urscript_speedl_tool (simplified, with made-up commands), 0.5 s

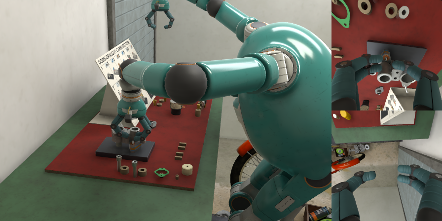R -23 312 1790, -1 100 0, -98 -1 18, 42, tips 0 -30 129, 12 29 130, -12 29 130. L -99 530 1022, -2 99 11, -99 -3 10, 19, tips 0 20 129, 12 -16 130, -12 -17 131. Base. Camera 610, 1 39 92, 100 -2 0

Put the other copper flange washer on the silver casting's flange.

right: speedl(in_tool([0.000, 0.000, 0.000, 0.00, 0.00, 0.00]), a=5)
right: rq_move(170)
right: set_thumb([0.000, 0.000, 0.000])
right: set_index([0.000, 0.000, 0.000])
right: set_middle([0.000, 0.000, 0.000])
left: speedl(in_tool([-0.126, -0.030, -0.129, 0.01, 0.02, 0.00]), a=5)
left: rq_move(212)
left: set_thumb([0.000, -0.004, 0.000])
left: set_index([0.000, 0.000, 0.000])
left: set_middle([0.000, 0.000, 0.000])
set_base([0.000, 0.000, 0.000])
